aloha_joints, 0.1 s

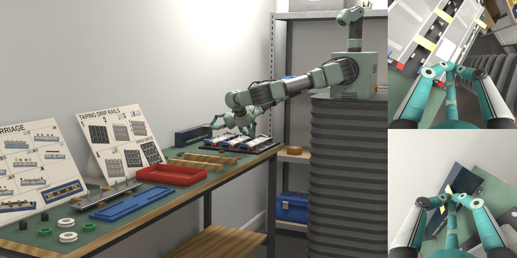R joints 72 15 -107 61 12 -55 -56, 790 -130 67, 94 -4 -34, -34 2 -94, 3, tips 0 -12 147, 7 4 147, -8 4 148. L joints 72 41 -87 92 -91 74 -94, 482 102 72, -16 -57 -80, -36 -72 59, 1, tips 0 9 146, 11 2 147, 0 -5 144. Torso joints 436. Base. Camera -338 2470 505, 43 -89 -16, -90 -43 0
[1.264, 0.713, -1.519, 1.603, -1.594, 1.287, -1.635, 0.00, 0.000, 0.009, 0.146, 0.011, 0.002, 0.147, 0.000, -0.005, 0.144, 1.262, 0.270, -1.873, 1.057, 0.215, -0.966, -0.973, 0.02, 0.000, -0.012, 0.147, 0.007, 0.004, 0.147, -0.008, 0.004, 0.148, 0.436, 0.000, 0.000, 0.000]

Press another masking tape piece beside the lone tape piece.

[1.264, 0.713, -1.519, 1.603, -1.594, 1.288, -1.635, 0.00, 0.000, 0.007, 0.145, 0.006, 0.003, 0.145, -0.001, -0.004, 0.144, 1.262, 0.270, -1.873, 1.053, 0.215, -0.964, -0.974, 0.00, 0.000, -0.005, 0.145, 0.002, 0.001, 0.144, -0.001, 0.001, 0.144, 0.436, 0.000, 0.000, 0.000]
